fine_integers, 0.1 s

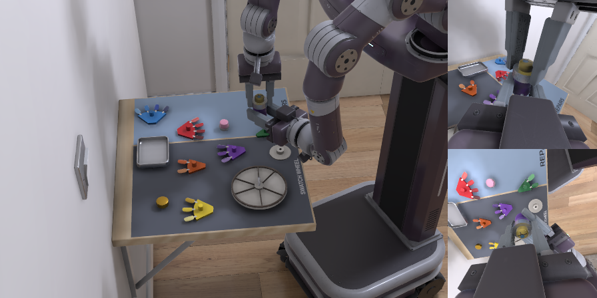R 389 -3 175, -1 0 -100, -92 38 1, 36. L 389 -9 134, 28 -95 -13, -96 -28 0, 33. Base. Camera 990 1103 1244, -30 -65 -70, -90 44 -3
38913,-320,17505,17394,-26007,-49,3619,38942,-918,13448,15264,-11470,13345,3316,0,0,0

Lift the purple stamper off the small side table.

38894,-338,17534,22929,-21361,-100,2582,38854,-948,13443,15204,-11540,13298,0,-3,1,1
